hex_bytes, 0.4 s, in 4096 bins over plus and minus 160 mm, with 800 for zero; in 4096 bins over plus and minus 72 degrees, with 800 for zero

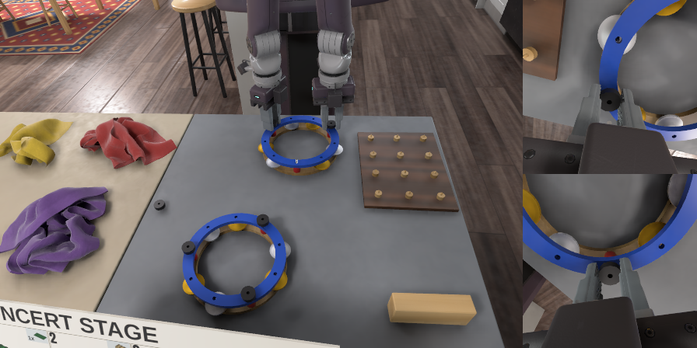R -28 539 723, 0 100 1, -58 0 -82, 24. L 127 539 697, 0 100 0, -100 0 4, 23. Base. Camera 592, -7 71 70, 99 10 0

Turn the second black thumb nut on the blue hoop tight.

80280080180580CD46DDA8008008007FF802D37DDC800800800
